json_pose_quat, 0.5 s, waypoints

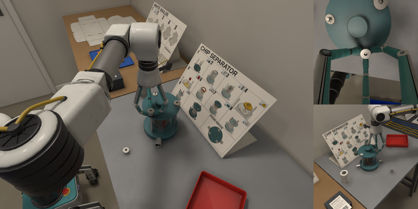R 596 -205 169, 0 0 -100, -31 -95 0, 23, tips 0 -18 199, 15 9 199, -15 9 198. Base. Camera 421 -658 705, 28 64 -72, 91 -41 -1
{"arm": {"position": [0.596, -0.205, 0.169], "rotation": [0.000, -0.988, 0.156, -0.001], "gripper": 0.023, "thumb": [0.000, -0.018, 0.199], "index": [0.015, 0.009, 0.199], "middle": [-0.015, 0.009, 0.198]}, "base": [0.000, 0.000, 0.000]}

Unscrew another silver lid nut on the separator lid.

{"arm": {"position": [0.596, -0.205, 0.170], "rotation": [0.001, -0.924, -0.382, 0.000], "gripper": 0.008, "thumb": [0.000, -0.005, 0.195], "index": [0.001, -0.001, 0.193], "middle": [0.000, 0.000, 0.193]}}
